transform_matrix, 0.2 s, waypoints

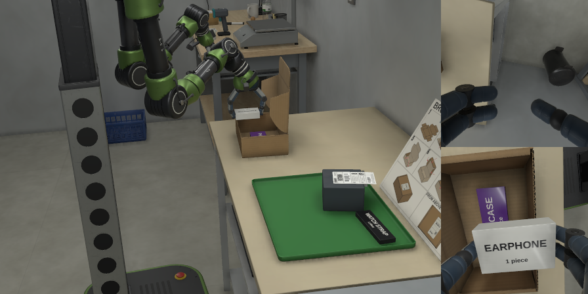R 434 48 947, 0 -1 -100, -99 17 0, 80, tips 0 -47 145, 12 49 146, -12 50 147. L 418 422 1044, 39 0 -92, -1 100 0, 35, tips 0 26 129, 12 -26 130, -12 -25 131. Base. Camera -58 -1780 1589, 19 91 -38, 97 -23 -5
right matrix: -0.170 -0.985 0.001 0.434 -0.985 0.170 -0.010 0.048 0.010 -0.003 -1.000 0.947; gripper: 0.080; thumb: 0.000 -0.047 0.145; index: 0.012 0.049 0.146; middle: -0.012 0.050 0.147
left matrix: -0.921 -0.006 0.389 0.418 -0.005 1.000 0.003 0.422 -0.389 0.001 -0.921 1.044; gripper: 0.035; thumb: 0.000 0.026 0.129; index: 0.012 -0.026 0.130; middle: -0.012 -0.025 0.131
base: 0.000 0.000 0.000

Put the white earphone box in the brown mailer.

right matrix: -0.172 -0.985 0.003 0.448 -0.985 0.172 -0.004 0.061 0.004 -0.004 -1.000 0.946; gripper: 0.065; thumb: 0.000 -0.030 0.144; index: 0.012 0.035 0.146; middle: -0.012 0.035 0.146
left index: 0.012 -0.027 0.131; middle: -0.012 -0.026 0.131
